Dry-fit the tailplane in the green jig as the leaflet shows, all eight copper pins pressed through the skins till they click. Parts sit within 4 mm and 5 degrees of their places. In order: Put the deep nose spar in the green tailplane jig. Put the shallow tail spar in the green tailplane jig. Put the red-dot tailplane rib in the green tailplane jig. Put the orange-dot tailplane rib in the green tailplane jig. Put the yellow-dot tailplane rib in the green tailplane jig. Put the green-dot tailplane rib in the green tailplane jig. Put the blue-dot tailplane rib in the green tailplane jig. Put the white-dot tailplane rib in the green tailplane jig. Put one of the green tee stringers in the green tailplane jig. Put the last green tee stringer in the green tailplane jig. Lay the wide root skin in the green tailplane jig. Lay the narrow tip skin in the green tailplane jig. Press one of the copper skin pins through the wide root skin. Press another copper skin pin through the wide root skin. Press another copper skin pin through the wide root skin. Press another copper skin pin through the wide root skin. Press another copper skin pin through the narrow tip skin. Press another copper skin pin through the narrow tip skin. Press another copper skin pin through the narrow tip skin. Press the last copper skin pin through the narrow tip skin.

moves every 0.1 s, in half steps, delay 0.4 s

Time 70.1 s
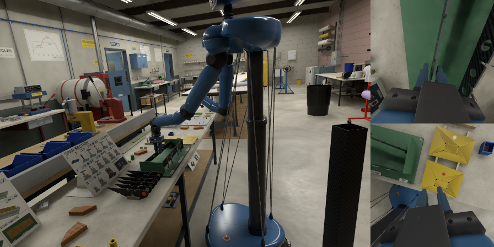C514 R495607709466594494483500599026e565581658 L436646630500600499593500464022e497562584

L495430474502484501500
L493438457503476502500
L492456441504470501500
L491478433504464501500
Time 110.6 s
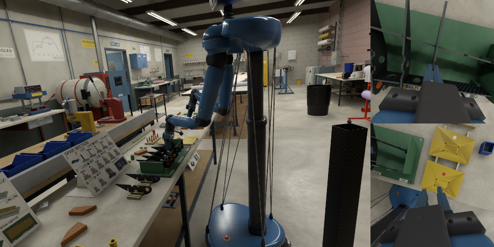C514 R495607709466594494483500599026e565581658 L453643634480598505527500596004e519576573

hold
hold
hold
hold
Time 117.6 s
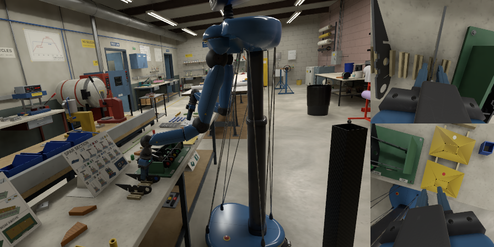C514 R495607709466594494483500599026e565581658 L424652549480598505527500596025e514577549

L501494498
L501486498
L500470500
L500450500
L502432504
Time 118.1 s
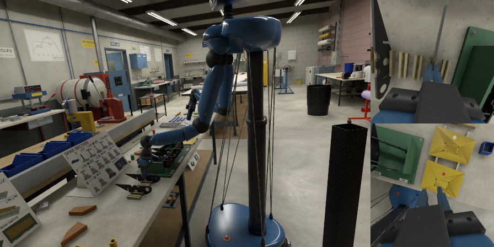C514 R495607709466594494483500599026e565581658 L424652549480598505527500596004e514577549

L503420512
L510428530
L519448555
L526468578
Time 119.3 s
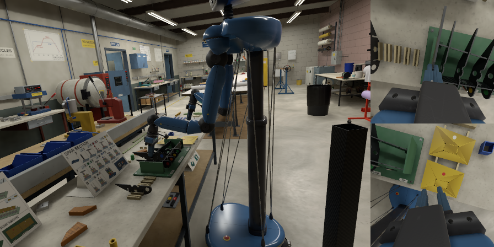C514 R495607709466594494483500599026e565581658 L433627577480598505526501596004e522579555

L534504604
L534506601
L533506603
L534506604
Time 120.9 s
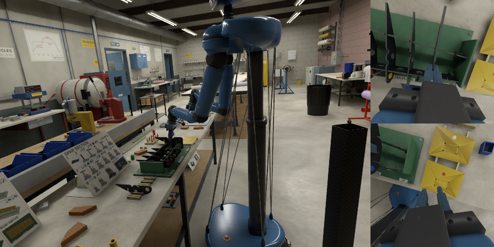C514 R495607709466594494483500599026e565581658 L457630652480598505526500596004e516571584

hold
L500502500
L498508499
L498518499
L500526500
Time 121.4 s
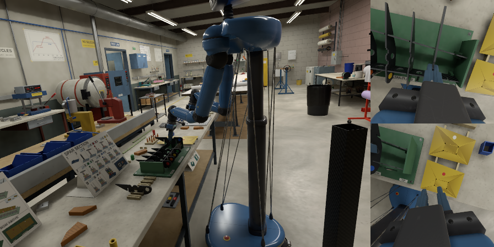C514 R495607709466594494483500599026e565581658 L457630652480598505527500596004e516571584

L500532500
L500534500
L501532498
L501526498
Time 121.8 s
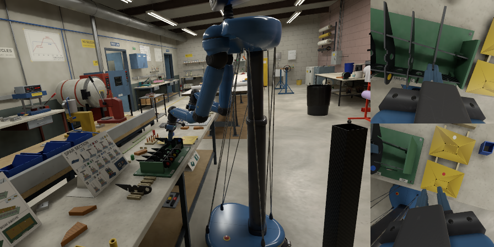C514 R495607709466594494483500599026e565581658 L457632652480598505527500596004e516571584

L500522500
L500520500
L500520503
L500518503
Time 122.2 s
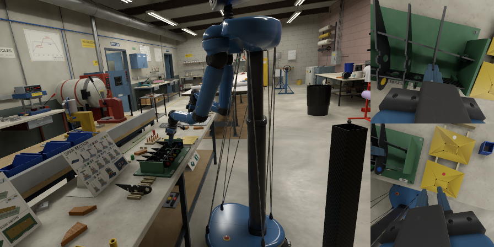C514 R495607709466594494483500599026e565581658 L457639652480598505527500596004e516571584

L500512503
L500508503
hold
hold
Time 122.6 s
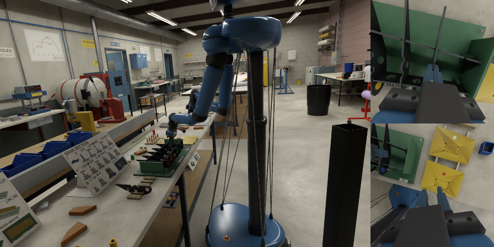C514 R495607709466594494483500599026e565581658 L457644651480598505526500596004e515570585

hold
hold
hold
L499500502
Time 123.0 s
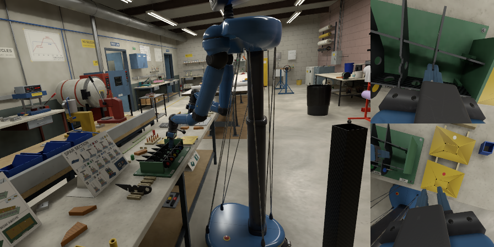C514 R495607709466594494483500599026e565581658 L457646651480598505526500596004e515570586

hold
hold
hold
L500500500
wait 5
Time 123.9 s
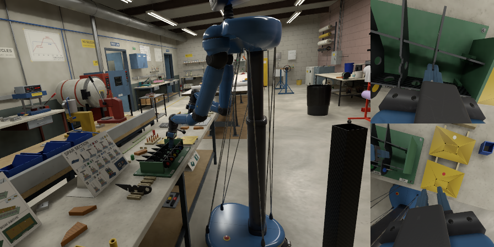C514 R495607709466594494483500599026e565581658 L457646651480598505526500596004e515570585

hold
hold
L500500500500500500523
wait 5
L500498500
L500496500
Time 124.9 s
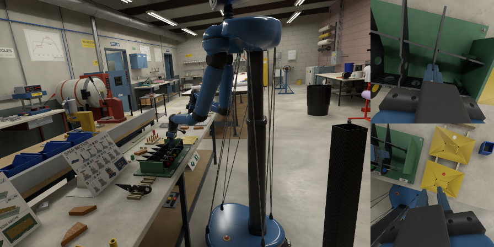C514 R495607709466594494483500599026e565581658 L457646651480598505526500596009e515570585

L500490500
L501472498
L499454494
L492450474
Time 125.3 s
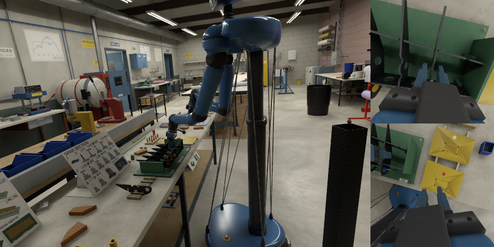C514 R495607709466594494483500599026e565581658 L457646651480598505526500596027e515570585

L485458451
L477474427
L473490409
L469498401
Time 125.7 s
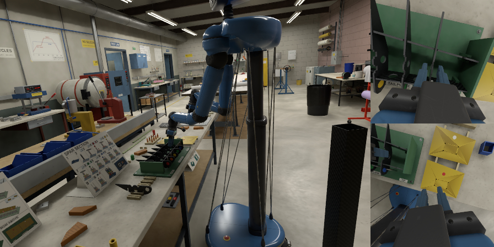C514 R495607709466594494483500599026e565581658 L457640651480598506527500596027e516571584

L468500400
L468500400
L469500399
L471500400
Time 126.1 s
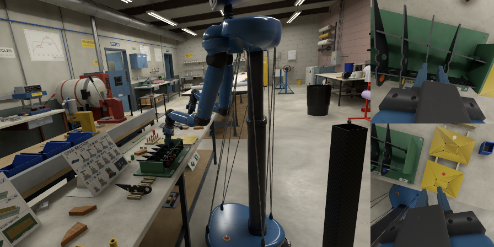C514 R495607709466594494483500599026e565581658 L453634636480598506527500596027e519575574

L471500400
L468500400
L468502400
L468500400
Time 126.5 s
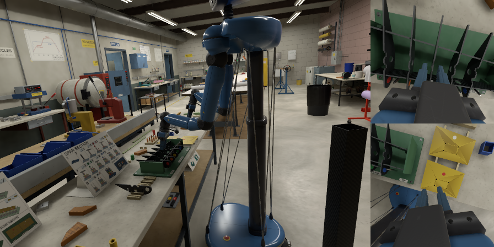C514 R495607709466594494483500599026e565581658 L445633614480598506527500596027e522578564

L471500400
L471500400
L469500401
L468500400
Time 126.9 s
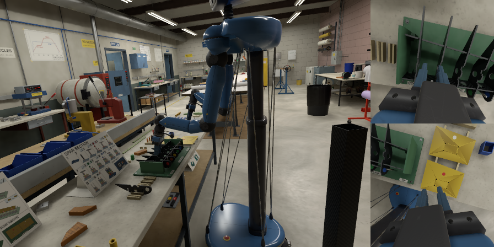C514 R495607709466594494483500599026e565581658 L439634592480598506527500596027e524579557

L468502400
L468502400
L468504400
L468506400
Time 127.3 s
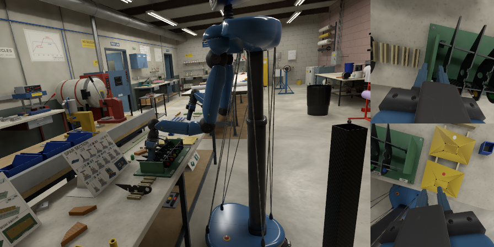C514 R495607709466594494483500599026e565581658 L432634570480598506527500596027e522579553

L469506401
L473504407
L474504415
L480502437
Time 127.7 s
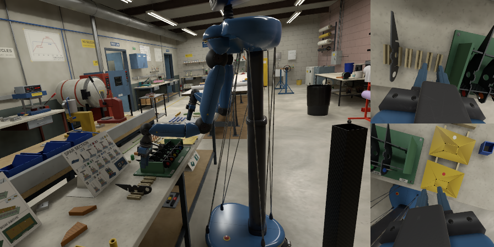C514 R495607709466594494483500599026e565581658 L425634548480598506527500596027e516578549

L487500460
L495500484
hold
L502500501
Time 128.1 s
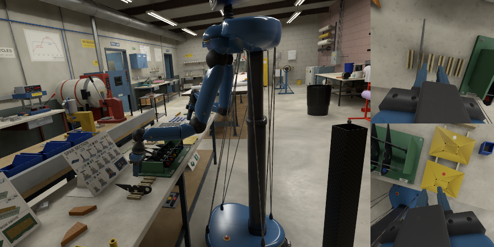C514 R495607709466594494483500599026e565581658 L418636528480598506527500596027e508575542

hold
hold
hold
L498512496
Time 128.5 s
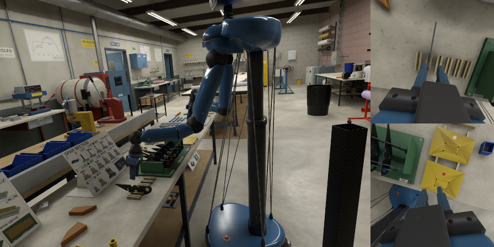C514 R495607709466594494483500599026e565581658 L417636522480598506527500596027e505574540

L497528490
L498544489
L497554490
L498550493
